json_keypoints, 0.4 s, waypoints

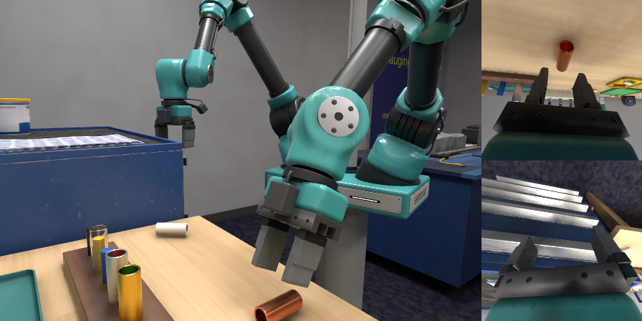R 500 -307 149, 0 0 -100, -8 100 0, 94. L 789 240 64, 45 -6 -89, 25 97 6, 44. Camera 1110 440 257, -76 -63 -17, -64 77 1
{"right": {"points": [500.0, -306.8, 269.4, 504.3, -363.5, 149.4, 495.7, -249.9, 149.5]}, "left": {"points": [734.5, 247.9, 170.8, 796.9, 271.3, 65.9, 780.8, 209.2, 62.2]}}

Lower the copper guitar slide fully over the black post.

{"right": {"points": [500.1, -306.6, 269.5, 504.3, -363.4, 149.5, 495.8, -249.7, 149.5]}, "left": {"points": [731.5, 255.3, 167.9, 792.9, 276.3, 61.9, 779.9, 213.4, 61.4]}}
